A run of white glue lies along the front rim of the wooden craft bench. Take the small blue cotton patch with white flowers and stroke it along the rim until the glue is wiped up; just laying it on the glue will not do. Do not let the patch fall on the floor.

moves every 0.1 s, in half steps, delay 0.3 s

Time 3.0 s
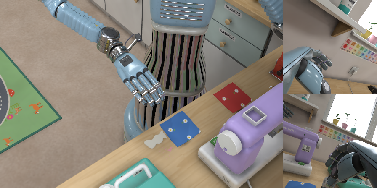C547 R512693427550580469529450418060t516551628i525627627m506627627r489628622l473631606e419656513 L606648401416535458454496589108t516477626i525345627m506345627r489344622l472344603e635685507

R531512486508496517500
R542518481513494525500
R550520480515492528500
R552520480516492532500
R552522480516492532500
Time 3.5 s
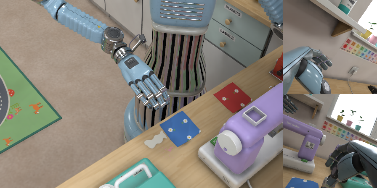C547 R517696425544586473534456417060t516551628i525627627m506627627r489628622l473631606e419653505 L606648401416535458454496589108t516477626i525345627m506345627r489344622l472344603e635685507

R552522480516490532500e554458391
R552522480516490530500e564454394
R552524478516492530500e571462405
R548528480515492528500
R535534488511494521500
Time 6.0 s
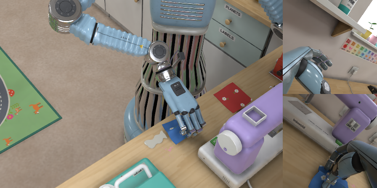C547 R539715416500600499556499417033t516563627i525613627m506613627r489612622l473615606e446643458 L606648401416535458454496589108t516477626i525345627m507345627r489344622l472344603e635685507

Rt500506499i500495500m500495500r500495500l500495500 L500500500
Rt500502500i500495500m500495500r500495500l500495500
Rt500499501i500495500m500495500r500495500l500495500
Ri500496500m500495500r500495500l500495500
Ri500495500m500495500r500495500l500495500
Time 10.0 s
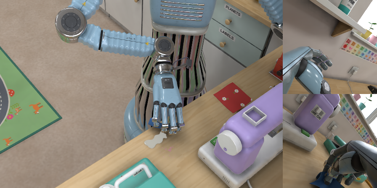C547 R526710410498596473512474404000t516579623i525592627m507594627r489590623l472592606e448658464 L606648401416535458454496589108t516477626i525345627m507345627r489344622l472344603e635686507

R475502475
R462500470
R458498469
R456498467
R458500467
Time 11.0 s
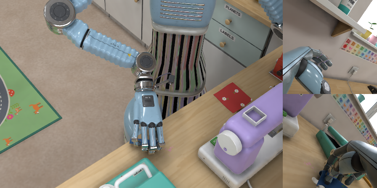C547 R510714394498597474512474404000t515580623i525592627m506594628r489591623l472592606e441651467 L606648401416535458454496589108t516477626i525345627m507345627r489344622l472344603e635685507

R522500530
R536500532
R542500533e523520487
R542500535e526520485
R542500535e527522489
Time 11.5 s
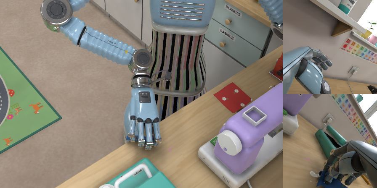C547 R510714400498596474512474404000t515580623i525592627m506594628r489591623l472592606e438651469 L606648401416535458454496589108t516477626i525345627m507345627r489344622l472344603e635685507

R540500532500500500500e527522491
R536498528498500498500
R537484524491496491500
R541470521484492484500
R546474515480490480500
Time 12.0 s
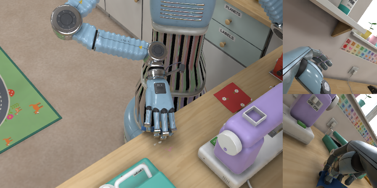C547 R521714408498596473511473404000t515580623i525592627m506594628r489591623l472592606e444657466 L606648401416535458454496589108t516477626i525345627m507345627r489344622l472344603e635686507

R549488508480490480500e517530508
R548504500480490482500e525532505
R546516499482492484500e527534507
R540518497486494488500
R530516498491494489500
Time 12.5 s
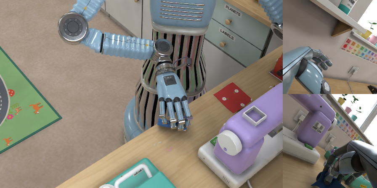C547 R534709412515590459513457411000t515580623i525592627m506595628r489590623l472592606e448664468 L606648401416535458454496589108t516477626i525345627m507345627r489344622l472344603e635686507

R516510500
R506504501498498498500
R500500500
hold
hold
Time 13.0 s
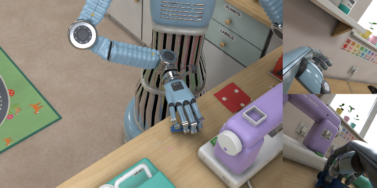C547 R543712411525584451513447416000t515580623i525592627m506595628r489591623l472592606e454671470 L606648401416535458454496589108t516477626i525345627m507345627r489344622l472344603e635686507

hold
R496484496
R487470491502502502500
R475466489509504507500
R463470490514506512500e476456483
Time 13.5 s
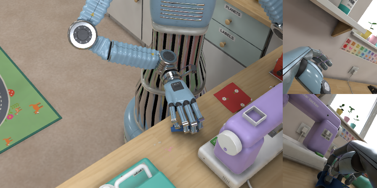C547 R543712411525584451513447416000t515580623i525592627m506595628r489591623l472592606e454671470 L606648401416535458454496589108t516477626i525345627m507345627r489344622l472344603e635686507

R457480491518510518500
R455492491523512521500
R455498491523510521500
R457502491521510522500
R466516488516508514500e497476488
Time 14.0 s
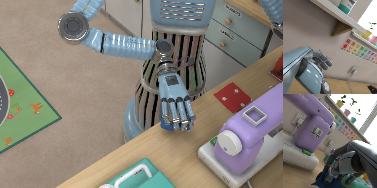C547 R533705408513591460513459410000t515580623i525592627m506595628r489590623l472592606e449662466 L606648401416535458454496589108t516477626i525345627m507345627r489344622l472344603e635686507

R480528482509504507500
R487530479
R495524478500500502500
R499522478
R495518478
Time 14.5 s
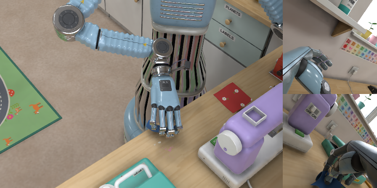C547 R524710405498597474511474404000t516580623i525592627m506595628r489590623l472592606e447656464 L606648401416535458454496589108t516477626i525345627m507345627r489344622l472344603e635685507

R481510474
R464502468e480480502
R454500467e474474505
R456500471
R472498483
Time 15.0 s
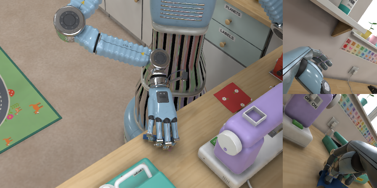C547 R521714398498596474511474404000t516580623i525592627m506595628r489590623l472592606e447657464 L606648401416535458454496589108t516477626i525345627m506345627r489344622l472344603e635685507

R492500499
R514500518
R532500532
R543500537
R545498539498500498500e525520491
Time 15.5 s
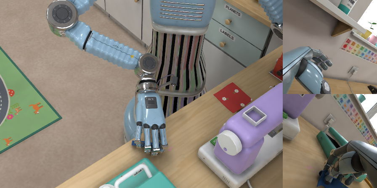C547 R514714394498596474511474404000t516580623i525592627m506594628r489591623l472592606e442652465 L606648401416535458454496589108t516477626i525345627m506345627r489344622l472344603e635686507

R543484539491496491500
R543468539484492484500
R547474537480490482500
R550488530480490480500
R551504522482490482500e520540514
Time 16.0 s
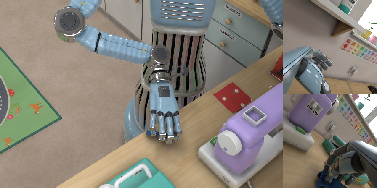C547 R525712404503595469512469406000t516580623i525592627m506595628r489591623l472592606e447658465 L607648401416535458454496589108t516477626i525345627m506345627r489344622l472344603e635686507

R548514516482490484500e525538511
R542518511484492486500e525536511
R531516508489494489500e522528512
R517508504
R506504503
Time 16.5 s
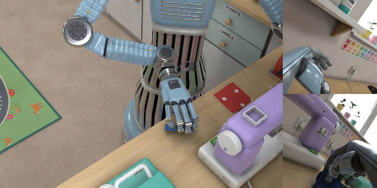C547 R538710410519587455514452413000t516580623i525592627m506595628r489590623l472592606e451668469 L606648401416535458454496589108t516477626i525345627m506345627r489344622l472344603e635686507

R500502502500500498500
hold
hold
R500496498t502504498m500494498l500501500
R500492498t501498503i500503500m500505500r500510502l499509503
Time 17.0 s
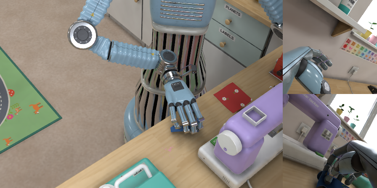C547 R543712411525583451513447416000t515580623i525592627m506595628r489591623l472592606e454672471 L606648401416535458454496589108t516477626i525345627m507345627r489344622l472344603e635685507

R500488500t501482507i502524503m501523502r499530502l498526505
R498486500t501470505i501533502m500531501r500536501l499536502
R498482500t500470502i501533500m500532499r500527499l501532497
R500480500t500479499i498521498r500514499
R500476500502496498500t500490499i498511498m500510498r500509498l502509497
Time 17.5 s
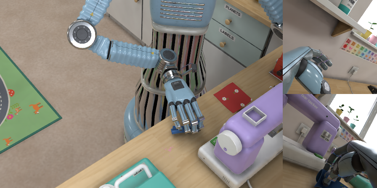C547 R543711411525583451513447416019t516572628i526606630m507608629r488610625l470610611e454672470 L606648401416535458454496589108t516477626i525345627m507345627r489344622l472344603e635685507

R498470500504492496500e481472490
R496460500503488494500e473462489
R496454500503484492500e465458492
R489452505505484489500e456452501
R481450512505484489500e449448510
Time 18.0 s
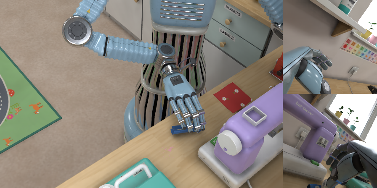C547 R543704411529584453515448416073t516544628i525634628m507634627r489634623l472637607e451668469 L606648401416535458454496589108t516477626i525345627m507345627r489344622l472344603e635685507

R469448524505482489500e438444523
R458452533505480489500e430440538
R457458531503484490500e437446544
R465468526503488492500
R482484516
